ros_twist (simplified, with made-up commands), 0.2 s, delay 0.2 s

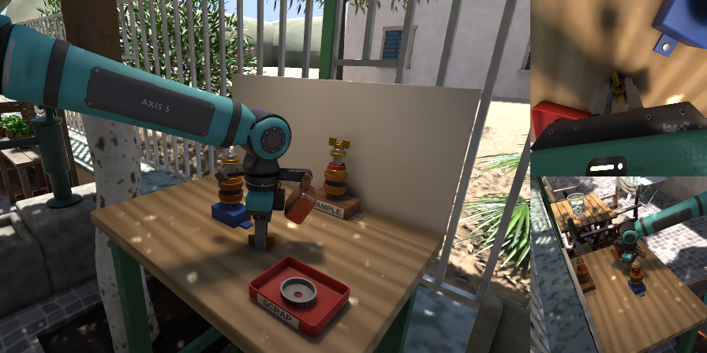R 618 -12 13, 0 0 -100, 55 84 0, 23. Camera 369 -516 366, 42 84 -35, 90 -45 2

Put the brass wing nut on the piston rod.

twist: {linear: {x: 0.000, y: 0.000, z: 0.060}, angular: {x: 0.00, y: 0.00, z: 0.00}}
gripper: {position: 0.013}
